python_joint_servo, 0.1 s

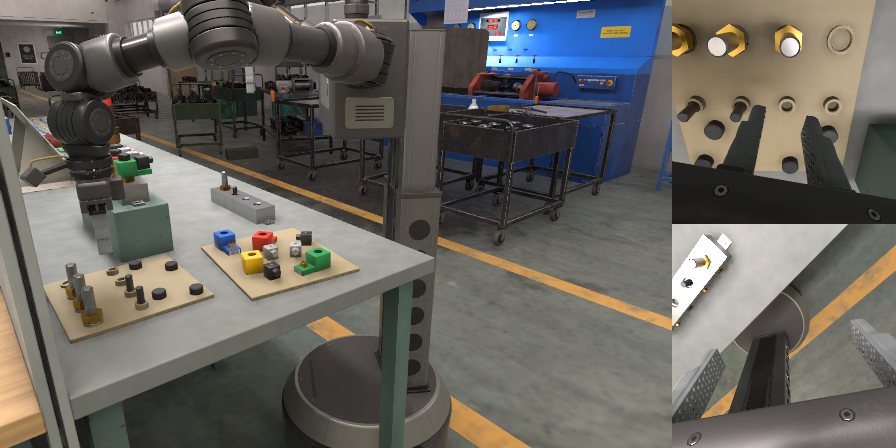R joints 127 33 -85 142 -79 38 -156, 334 -194 1163, 0 0 -100, 0 -100 0, 110. L joints 103 47 -122 71 -72 16 134, 573 489 945, -1 -1 -100, 33 -94 1, 33. Torso joints 761. Base. Camera 269 1306 1253, -12 -94 -33, -99 13 0
right.servo_j([2.218, 0.585, -1.489, 2.482, -1.372, 0.667, -2.723])
right.gripper.move(0.110)
left.servo_j([1.792, 0.819, -2.121, 1.244, -1.250, 0.276, 2.332])
left.gripper.move(0.033)
torso.move(0.761)
base.move(0.000, 0.000, 0.000)

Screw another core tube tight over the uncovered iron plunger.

right.servo_j([2.218, 0.586, -1.489, 2.482, -1.372, 0.668, -2.724])
left.servo_j([1.736, 0.693, -2.148, 0.917, -1.264, 0.384, 2.300])
